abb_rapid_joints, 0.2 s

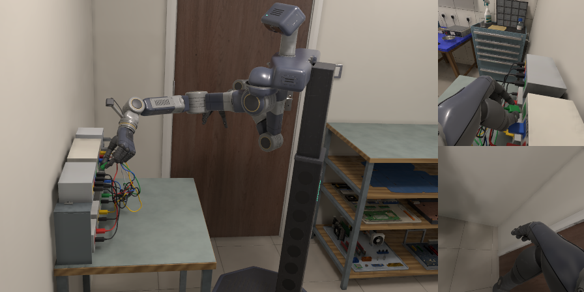R joints 27 5 -3 128 14 -98 -17, 390 -279 133, 0 0 -100, 100 0 0, 96, tips 15 -12 123, 21 106 124, 4 106 125, -13 107 122, -28 104 102. L joints -16 76 83 74 63 57 -67, 509 555 218, 41 53 -75, 79 -61 0, 4, tips 15 -34 124, 15 -62 125, 6 -45 62, -10 -43 56, -22 -42 51. Torso joints 660. Base. Camera -224 1760 834, 26 -90 -36, -95 -30 8
T_ROB_R: MoveAbsJ [26.9,5.2,-3.4,128.3,14.5,-98.3,-16.7], vmax, fine, tool0;
T_ROB_R: g_MoveTo 96.0;
T_ROB_R: Set_thumb [14.9,-12.0,123.1];
T_ROB_R: Set_index [21.1,105.7,124.2];
T_ROB_R: Set_middle [4.0,106.3,125.3];
T_ROB_R: Set_ring [-12.5,106.7,121.6];
T_ROB_R: Set_little [-28.2,104.4,102.2];
T_ROB_L: MoveAbsJ [-16.4,76.0,83.2,73.7,63.0,57.0,-66.7], vmax, fine, tool0;
T_ROB_L: g_MoveTo 4.4;
T_ROB_L: Set_thumb [15.0,-34.3,124.3];
T_ROB_L: Set_index [15.3,-61.9,125.3];
T_ROB_L: Set_middle [6.5,-45.4,62.3];
T_ROB_L: Set_ring [-10.4,-43.3,55.7];
T_ROB_L: Set_little [-22.2,-41.6,50.7];
Set_torso [660.4];
Set_base [0.0,0.0,0.0];

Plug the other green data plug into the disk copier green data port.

T_ROB_L: MoveAbsJ [-15.9,76.1,83.0,72.6,62.7,57.6,-66.0], vmax, fine, tool0;
T_ROB_L: g_MoveTo 0.0;
T_ROB_L: Set_thumb [15.4,-41.3,122.3];
T_ROB_L: Set_index [16.4,-53.8,123.1];
T_ROB_L: Set_middle [6.4,-45.5,62.4];
T_ROB_L: Set_ring [-10.6,-43.6,55.5];
T_ROB_L: Set_little [-21.8,-41.6,50.6];
Set_base [-0.1,0.0,0.0];
